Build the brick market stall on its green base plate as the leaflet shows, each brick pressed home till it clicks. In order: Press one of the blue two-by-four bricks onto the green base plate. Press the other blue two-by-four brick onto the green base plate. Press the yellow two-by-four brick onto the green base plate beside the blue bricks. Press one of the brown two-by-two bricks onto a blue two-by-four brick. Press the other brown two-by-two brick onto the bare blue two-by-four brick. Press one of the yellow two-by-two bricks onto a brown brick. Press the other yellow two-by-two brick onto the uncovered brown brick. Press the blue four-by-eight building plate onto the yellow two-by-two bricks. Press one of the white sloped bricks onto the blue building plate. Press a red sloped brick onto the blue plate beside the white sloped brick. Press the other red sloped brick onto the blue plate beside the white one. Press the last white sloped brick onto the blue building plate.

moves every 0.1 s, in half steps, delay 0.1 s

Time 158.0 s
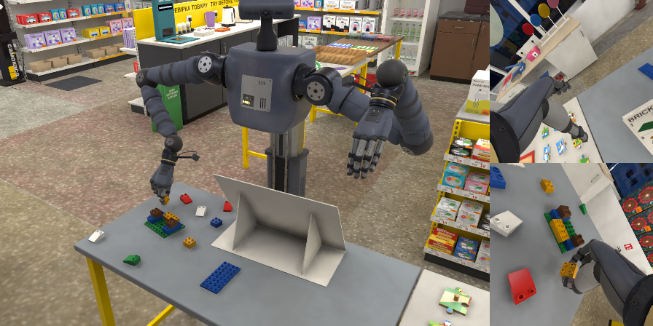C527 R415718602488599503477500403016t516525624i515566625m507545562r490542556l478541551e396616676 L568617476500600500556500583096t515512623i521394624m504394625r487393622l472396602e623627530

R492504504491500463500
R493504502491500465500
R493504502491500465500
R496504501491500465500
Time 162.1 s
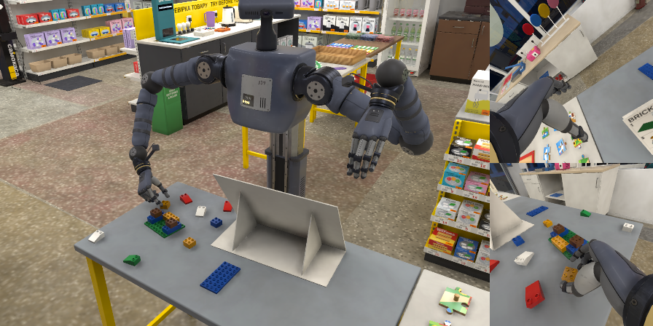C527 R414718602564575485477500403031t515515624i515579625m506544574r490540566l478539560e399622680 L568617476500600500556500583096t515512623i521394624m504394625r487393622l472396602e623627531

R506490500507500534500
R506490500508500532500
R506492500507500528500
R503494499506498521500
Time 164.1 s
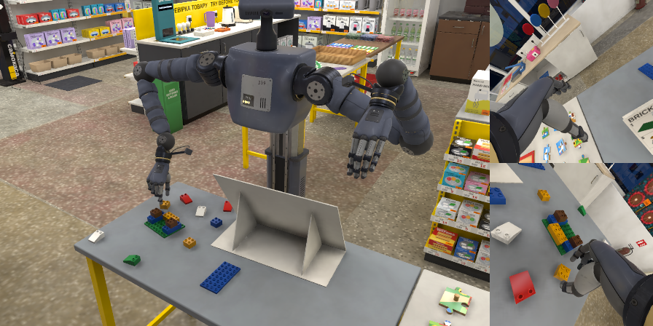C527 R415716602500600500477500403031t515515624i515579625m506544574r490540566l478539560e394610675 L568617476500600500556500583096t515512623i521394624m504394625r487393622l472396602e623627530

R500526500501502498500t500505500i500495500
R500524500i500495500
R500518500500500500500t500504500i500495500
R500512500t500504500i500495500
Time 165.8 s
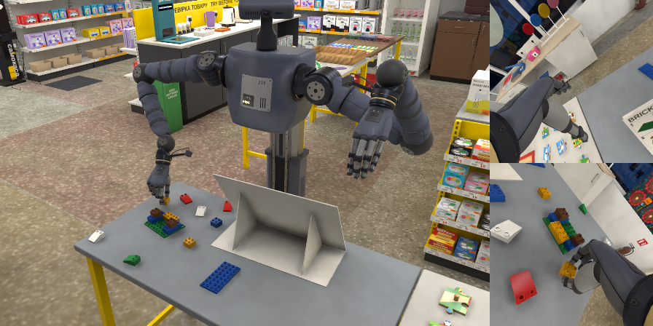C527 R415717602500600500477500403015t516525624i515566625m506544568r491540560l479540554e394611675 L568617476500600500556500583096t515512623i521394624m504394625r487393622l472396602e623627531

Rm500500497r499501498l500501498
hold
hold
R505488487498506499500t501519495m500501498r500501499l500501499
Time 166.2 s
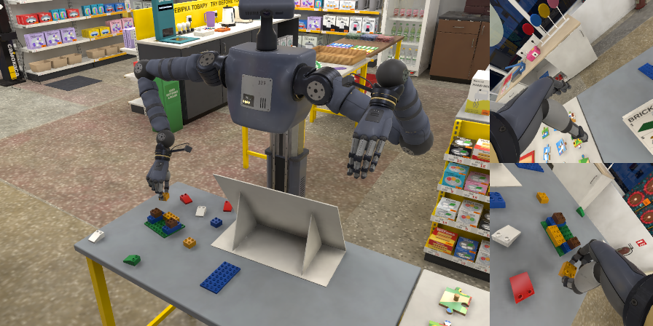C527 R415713602500600500477500403015t516525624i515566625m506544564r490540557l479540552e394609677 L568617476500600500556500583096t515512623i521394624m504394625r487393622l472396602e623627531

R510476470496512501500
R518470447494518500500e486514466
R525472426492524499500r500502499
R528474410490528499500
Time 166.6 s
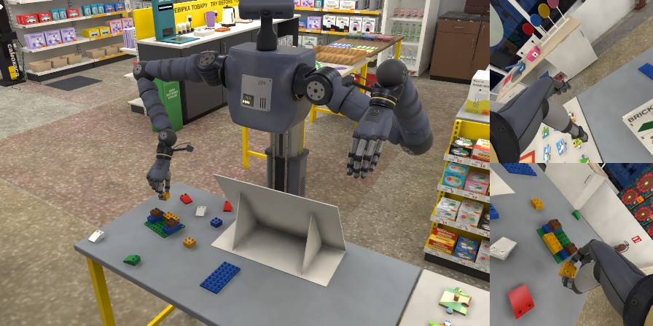C527 R417709596500600497469498405016t516525624i515566625m506545562r490541556l478541551e393610674 L568617477500600500557500583096t515512623i521394624m504394625r487393622l472396602e623627530

R532480405488530498500
R533484408488532498500
R532490414488532498500
R524500428489530496500e504550415
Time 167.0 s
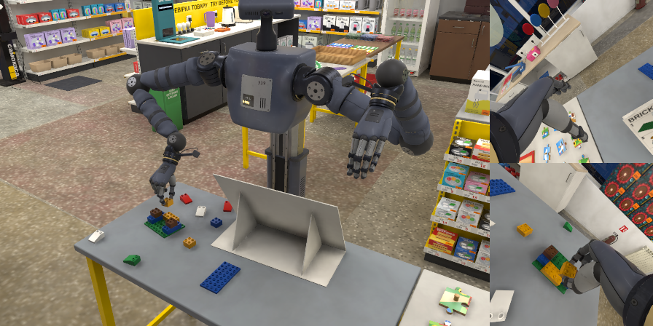C527 R424705576500599489449491414016t516525624i515566625m506545562r490543556l478541551e390620657 L568617476500600500556500583096t515512623i521394624m504394625r487393622l472396602e623627530

R519510443491526497500
R512518464492520497500
R506520483494514498500
R501512496496508499500
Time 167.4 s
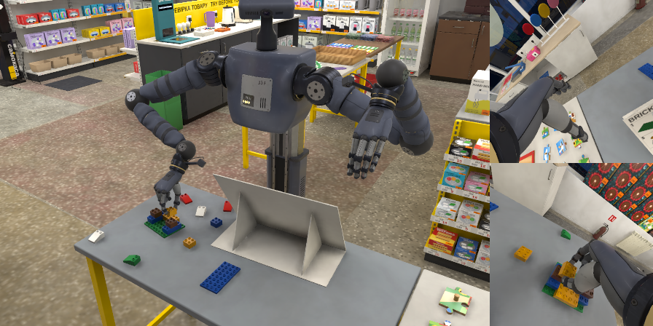C527 R428706563500598482433487427016t516525624i515566625m506545562r490543556l478541551e391630642 L568617476500600500556500583096t515512623i521394624m504394625r487393622l472396602e623627531

hold
hold
hold
R497508501
R497514501
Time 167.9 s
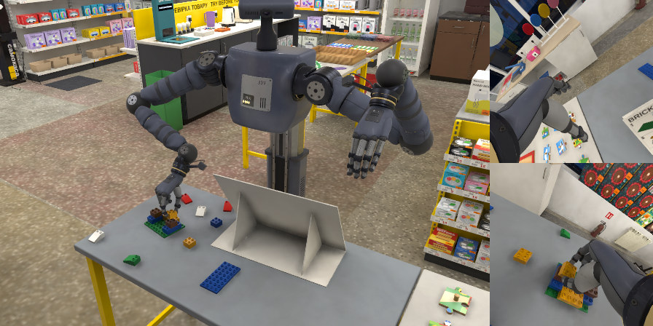C527 R428708563500598481431486429016t516525624i515566625m506545562r490543556l478541551e392632641 L568617476500600500557500583096t515512623i521394624m504394625r487393622l472396602e623627531

R497512501502500501500
R500506500
R499502496
R501502490
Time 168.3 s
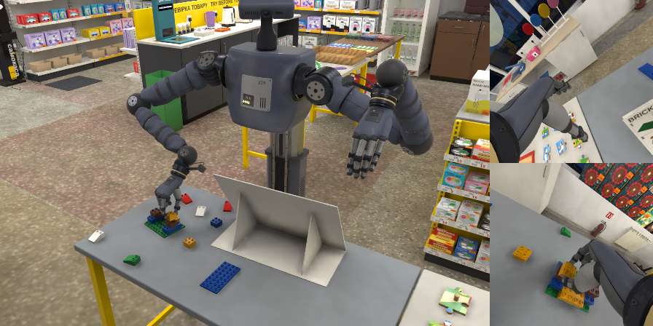C527 R428710563500598481431486429016t516525624i515566625m506545562r490543556l478541551e392633641 L568617476500600500556500583096t515512623i521394624m504394625r487393622l472396602e623627531

R500502487511500499500
R499502489523500500500
R499504489527500501500
R501504492523500500500
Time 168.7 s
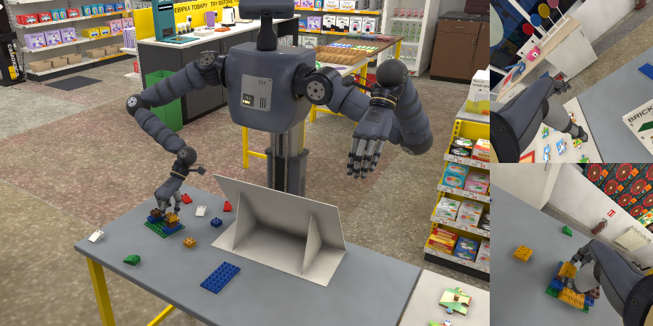C527 R428710561500599489431492428016t515525624i515566625m506545562r490543556l478541551e392633637 L568617476500600500556500583096t515512623i521394624m504394625r487393622l472396602e623627531

R499504496515500501500
R501504498506500500500e499496485
hold
hold
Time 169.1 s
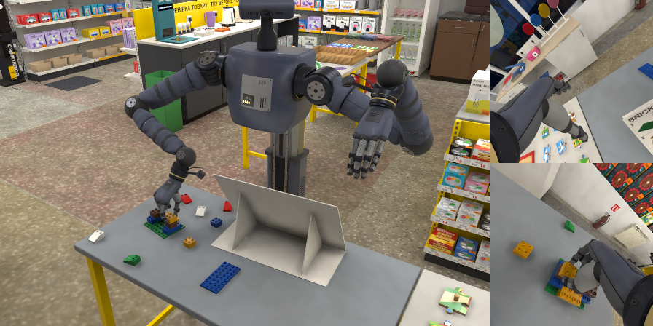C527 R428711560500600501431500428016t515525624i515566625m506545562r490543556l478541551e392632631 L568617476500600500557500583096t515512623i521394624m504394625r487393622l472396602e623627531

R500510500t501523493i504478493
R499516502t502528490i505473490
R499522502t502529490
R499528502
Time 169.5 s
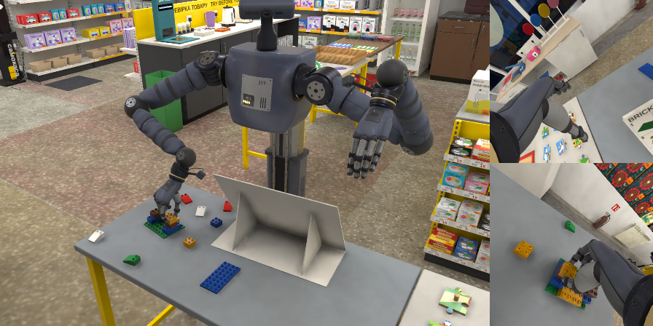C527 R428711560500600501431500428015t515525624i515566625m506545562r490543556l478541551e392632631 L568617476500600500556500583096t515512623i521394624m504394625r487393622l472396602e623627531

R502530501i502472488
R501534503
R499534504
hold
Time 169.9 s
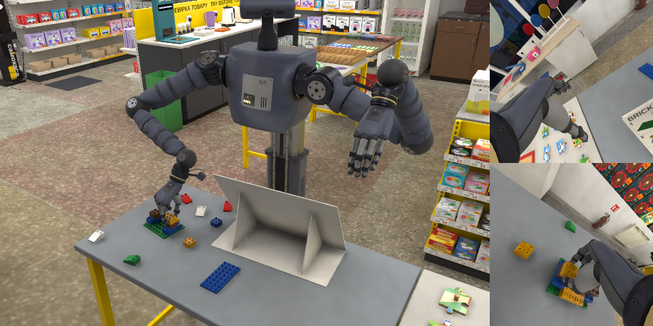C527 R428713559499600500431499428015t514525624i515565624m506545562r490543556l478541551e393633631 L569617477500600500557500583096t515512623i521394624m504394625r487393622l472396602e623627531

hold
R500512506t503523494i503480494
R500496506t501508499i501493499
R498494506t500499500i500500499
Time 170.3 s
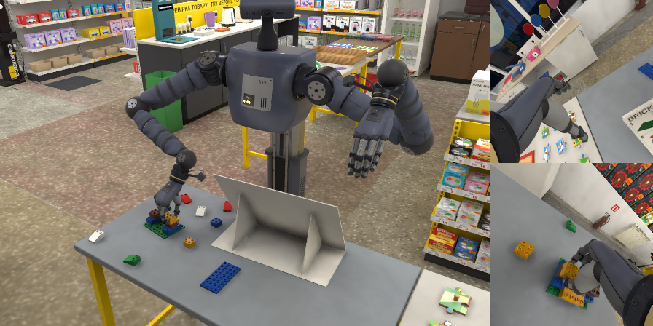C527 R428713559499600500431500428015t514525624i515565624m506545562r490543556l478541551e393633631 L568617477500600500556500583096t515512623i521394624m504394625r487393622l472396602e623627531

R499494504t500498500i500501500
R501492503t500497500i500503500
R502492501t500497499i500503500
R500488500t501493500i500509501m500499505r500498504l500500503e497490497
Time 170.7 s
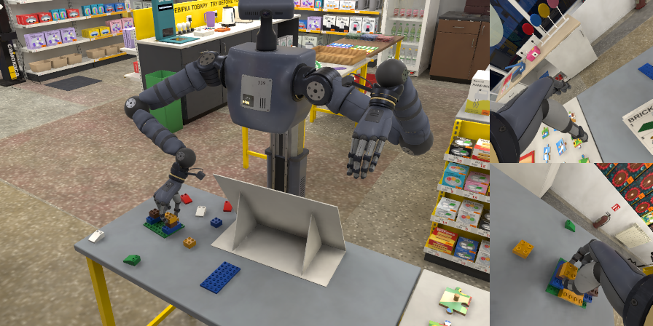C527 R428711560500600501431501428020t513522624i515568625m506545562r490543556l478541551e393633632 L568617476500600500556500583096t515512623i521394624m504394625r487393622l472396602e623627530

R500480500i500509501m500498507r500499504l500499503e494486498
R500478500500494500500m500499508r500498507l501498506
R500480500500486500500t501499500m500500506
R500478500500478500500i500501500m500500504r500500503l500500503
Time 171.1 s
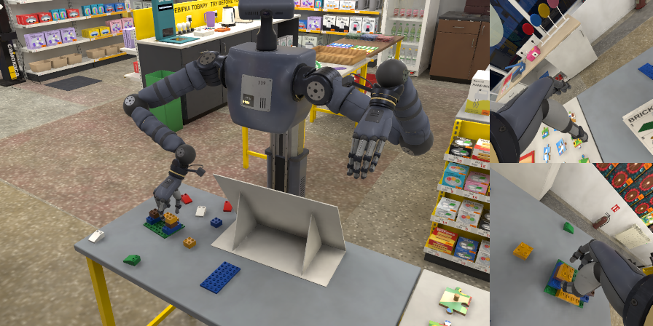C527 R428708560500600501432500427030t514515624i515577625m506543569r490541561l478540555e392630632 L568617476500600500556500583096t515512623i521394624m504394625r487393622l472396602e623627530

R501472496500470500500i500501500m500500503r500500502l500500502
R504468493500464500500r500500502l500500502
R510468491498462499500
R515474486498462499500r500500501e490468503
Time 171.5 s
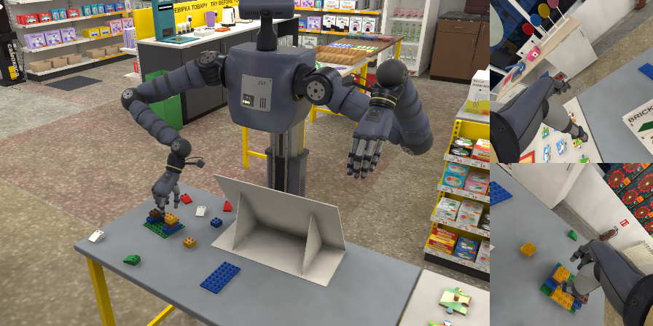C527 R429702559499600501448500414031t515515624i515578625m506543574r490540565l479539559e389625635 L568617476500600500556500583096t515512623i521394624m504394625r487393622l472396602e623627530

R519480481501462498500
R522492474501462498500
R522502472500464500500
R522510474500464500500
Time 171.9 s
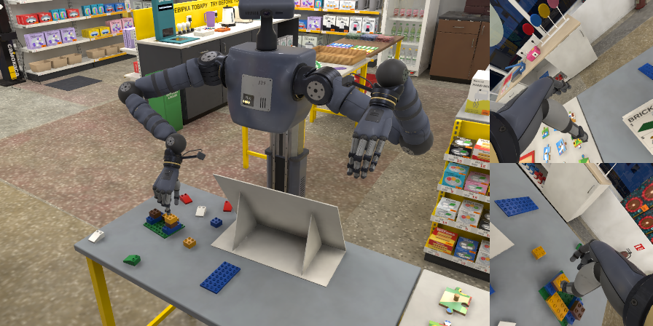C527 R432698555500600500474500403031t515515624i515578625m506543574r490540566l479539559e388619635 L568617476500600500556500583096t515512623i521394624m504394625r487393622l472396602e623627531

R521514475500462500500
R522518478500462500500
R522520478498462499500e501488465
R520520477501462498500e503486461
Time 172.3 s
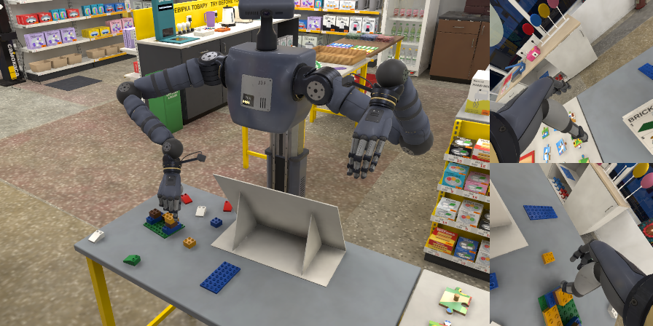C527 R437701550499600501502501400031t515515624i515578625m506543574r490540566l479539559e388618629 L568617476500600500556500583096t515512623i521394624m504394625r487393622l472396602e623627531

R520522477501462498500e505484455
R520522479500464500500e506480451
R518522479500464500500
R518524479500462500500
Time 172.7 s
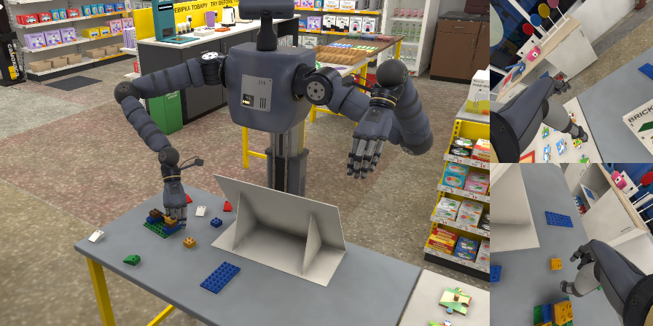C527 R442706545500600500529501404031t515515624i515578625m506543574r490540566l479539559e389615619 L568617476500600500556500583096t515512623i521394624m504394625r487393622l472396602e623627530

R517526481500462500500
R516526484500462500500
R513526487499464497500
R507524492498464499500
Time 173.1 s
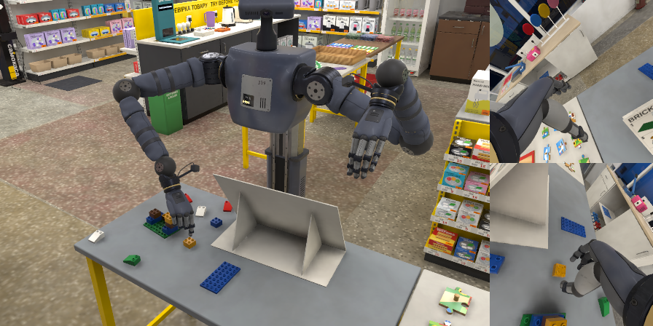C527 R445710542499600500552501414031t515515624i515578625m506543574r490540566l479539559e393608605 L568617476500600500556500583096t515512623i521394624m504394625r487393622l472396602e623627531

R504518495500468500500
R502512494500474500500e529480453 Le500498500
R501508498500482500500e512502483
R499508504e500506500
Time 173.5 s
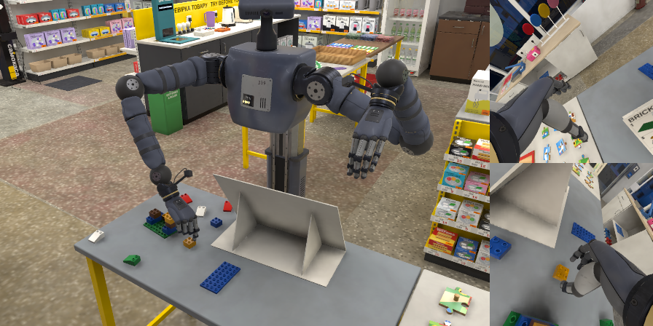C527 R447715540500600500571500430031t515515624i515578625m506543574r490540566l479539559e401602591 L568617476500600500556500583096t515512623i521394624m504394625r487393622l472396602e623627531

R499502504500498500500e500502500
hold
hold
hold
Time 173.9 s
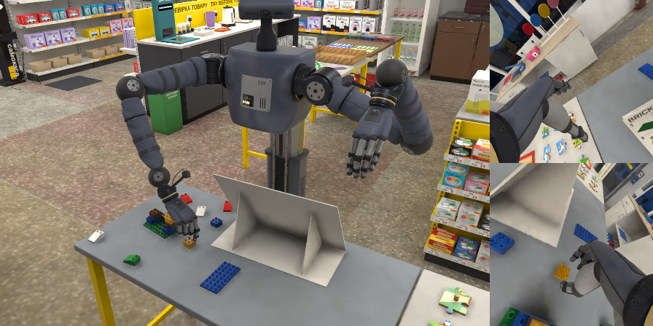C527 R446716540500600500575500434031t515515624i515578625m506543574r490540566l479539559e401602591 L568617476500600500556500583096t515512623i521394624m504394625r487393622l472396602e623627530

hold
R500510500
R500520500t500504500i500496500
R500526500t500505500i500495500
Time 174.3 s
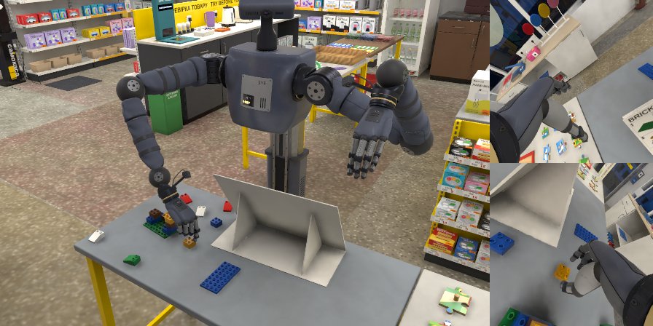C527 R447717540500600500575500434031t515515624i515578625m506543574r490540566l479539559e401603591 L568617476500600500556500583096t515512623i521394624m504394625r487393622l472396602e623627531

R500524500i500495500
R500518500t500504500i500495500
R502512501t500503500i500495500
R500508500t500503500i500495500
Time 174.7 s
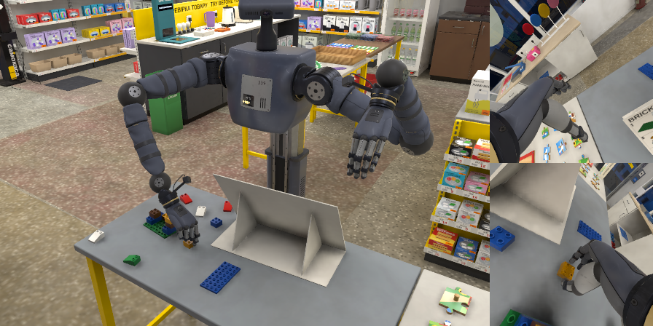C527 R447722540500600500575500434023t515520624i515572625m506543574r490540566l479539559e401608591 L568617476500600500556500583096t515512623i521394624m504394625r487393622l472396602e623627531

Rt500503500i500495500
Rt500504500i500495500
Ri500497500
Rt500506499i501493498m500500499
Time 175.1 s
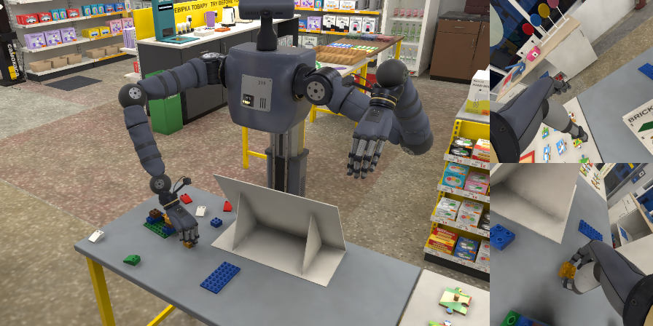C527 R447723540500600500575500434017t515523624i515567626m506543574r490540566l479539559e402609591 L568617476500600500556500583096t515512623i521394624m504394625r487393622l472396602e623627531

Rt501513497i502486496m500500497r500500497l500500497
R500498500t502519494i503480493l501500497
R500492500t502519495m500500497r500500497
R500482500t502520495i503480494m500500497r500500497l501501498
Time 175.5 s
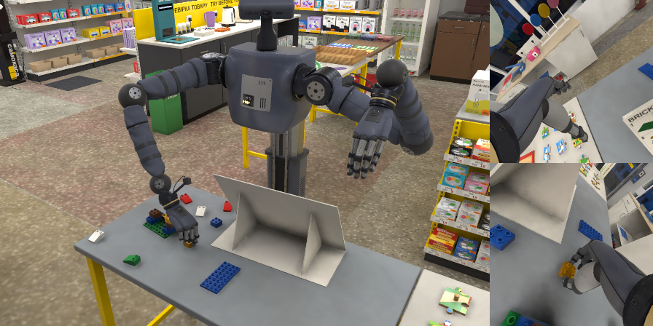C527 R447722540500600500575500434015t515525624i515566625m506543571r490540563l479539557e402609591 L568617476500600500556500583096t515512623i521394624m504394625r487393622l472396602e623627531

R500472500m500500497l500500498
R500462500m500500497r500500497l500500498
R499458502m500500497r500500497l500500498
R499470502
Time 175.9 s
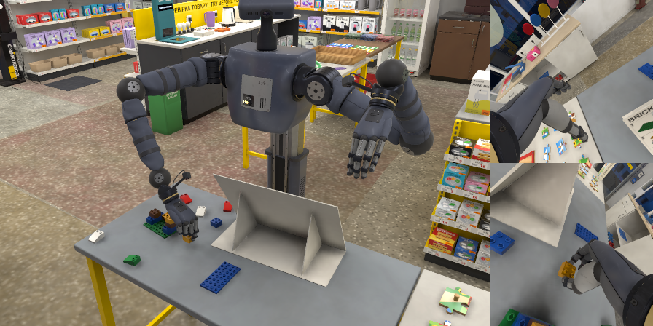C527 R447716540500600499575500434015t515525624i516566626m506543567r491540560l479540554e401604591 L568617476500600500556500583096t515512623i521394624m504394625r487393622l472396602e623627531

Ri502480493m500500497r499501498l500501498
hold
hold
R499492502503506499500m500501498r500501499l500501499
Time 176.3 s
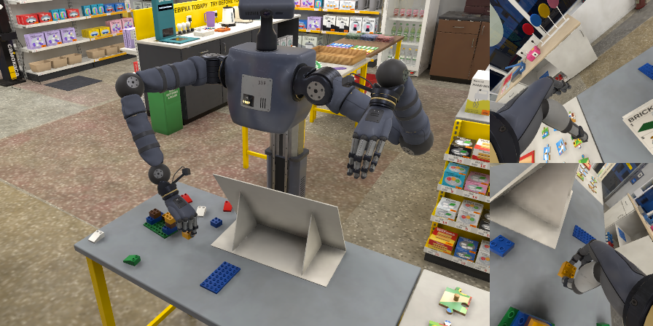C527 R447713540500600500575500434015t515525624i515565625m506544564r490541557l478541552e400600591 L568617476500600500556500583096t515512623i521394624m504394625r487393622l472396602e623627531

R497480503503514499500
R489470509504522501500
R482466517504530501500m500501500r500501499
R475468525504536501500
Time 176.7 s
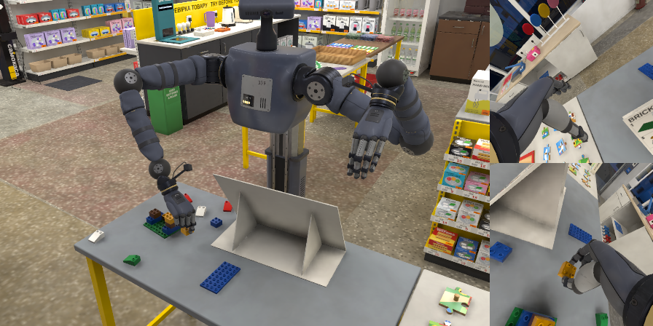C527 R445709541500600502567502426016t515525624i515565625m506545562r490542557l478542551e399597593 L568617476500600500556500583096t515512623i521394624m504394625r487393622l472396602e623627531

R469472530504536501500
R466474533504536501500e472484556
R465478535506536502500e478492554
R466482533505538504500e474498563
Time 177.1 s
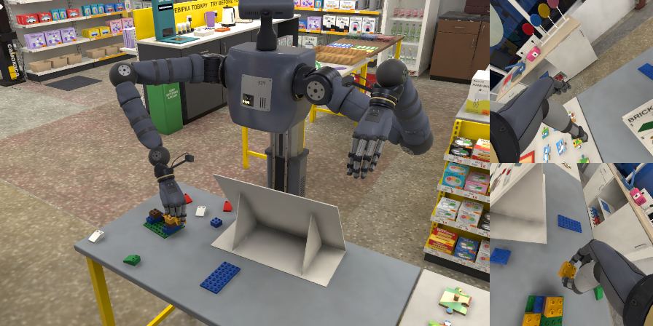C527 R438703548500600505545504411016t515525624i515565625m506545563r490542556l478542551e392594605 L568617476500600500556500583096t515512623i521394624m504394625r487393622l472396602e623627531

R465484535505538504500e477512566
R463484534505536504500e477514573
R462486536505536504500e481522576
R462486536503536503500e486522571
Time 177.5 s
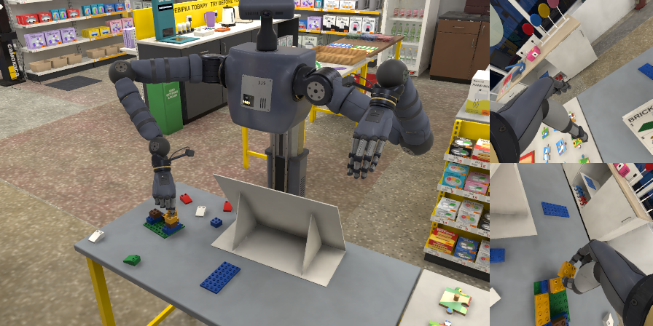C527 R431699555499600508518508402016t515525624i515565625m506545563r490542556l478542551e387596619 L568617476500600500556500583096t515512623i521394624m504394625r487393622l472396602e623627530

R462490536503538503500e491524569
R462492536504536506500e495528564
R462494536504536506500e498528561
R462498536504536506500e500526555
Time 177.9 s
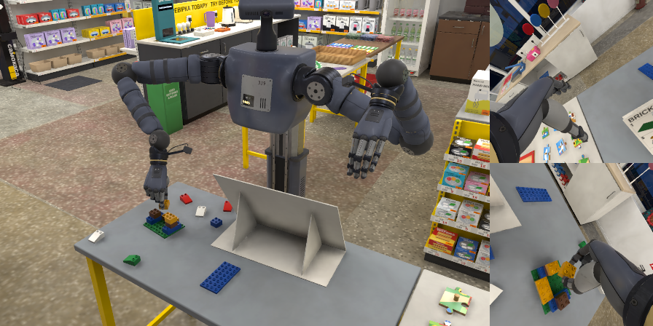C527 R422697563499599512491511401016t515525624i515565625m506545563r490542556l478542551e385601634 L568617476500600500557500582096t515512623i521394624m504394625r487393622l472396602e623627530

R461502535504538506500e504526546
R462512536504538506500
R466520533504536506500
R475528525504536506500
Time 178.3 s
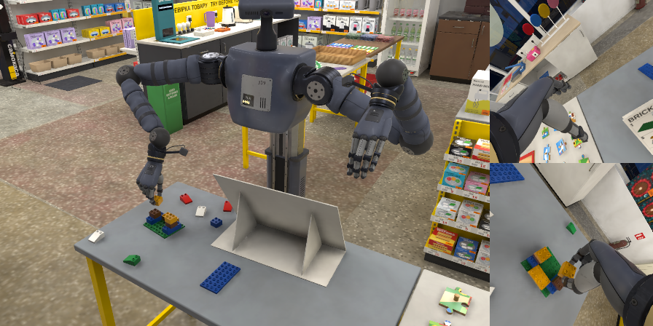C527 R414698571499599515464513408016t515525624i515565625m506545563r490542556l478542551e385606645 L568617476500600500556500583096t515512623i521394624m504394625r487393622l472396602e623627531

R480534516504536508500t501520494
R488534511504534508500
R494530504504532508500
R497522501504526506500
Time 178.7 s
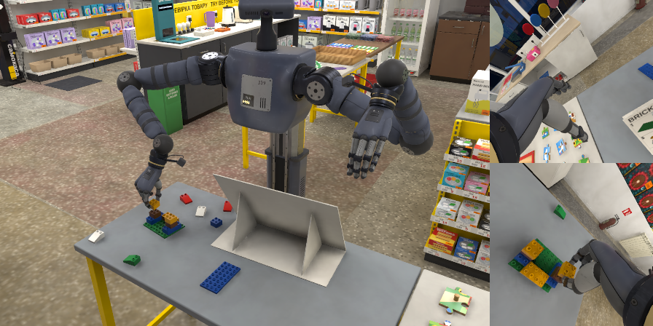C527 R410705574498598518441514421016t515525624i515565625m506545563r490542556l478542551e386611643 L568617476500600500556500583096t515512623i521394624m504394625r487393622l472396602e623627531

R500514500503518503500e501508473
R502506501501508503500
R500502500
hold
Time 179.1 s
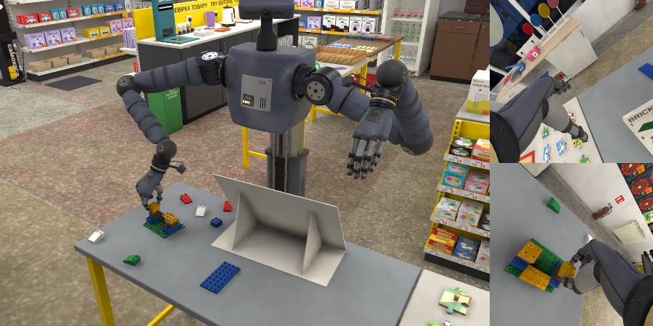C527 R410708574498598520432513428016t515525624i515565625m506545563r490542556l478542551e386614638 L568617476500600500556500583096t515512623i521394624m504394625r487393622l472396602e623627531

hold
R499506504500498500500
R498512506500496500500
R498512506
R499508504
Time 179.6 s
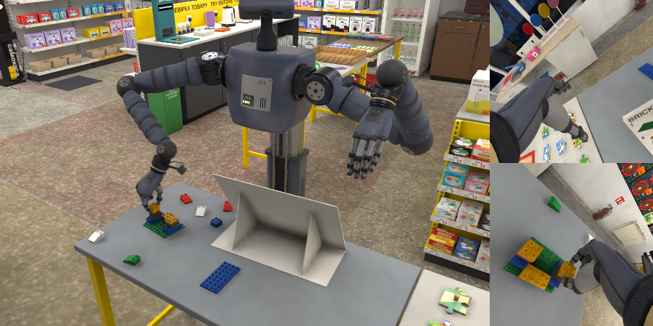C527 R410709575497598520433513427016t515525624i515565625m506545563r490542556l478542551e386615638 L568617476500600500556500583096t515512623i521394624m504394625r487393622l472396602e623627531

R501504504
R501502509498500499500
R501500511487500500500
R500502513477500499500
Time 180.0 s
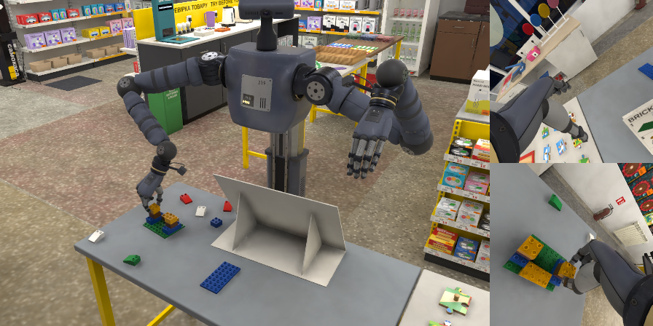C527 R410710576497598519433513427016t515525624i515565625m506545563r490542556l478542551e386615639 L568617476500600500556500583096t515512623i521394624m504394625r487393622l472396602e623627531

R500504513473500497500
R499504510477500499500
R500504506485500499500
hold
